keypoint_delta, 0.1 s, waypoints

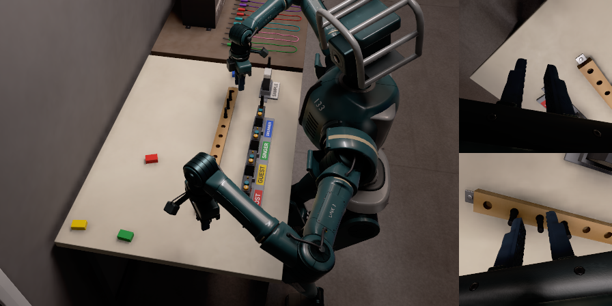R 47 1009 1231, 1 100 0, 32 -1 -95, 26. L -59 939 600, -1 100 0, -42 -1 91, 23. Base. Camera 1995, 1 75 66, 100 -1 0

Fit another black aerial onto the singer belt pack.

R479513521479500488517500512 L499500500502500499503500499 B500500500
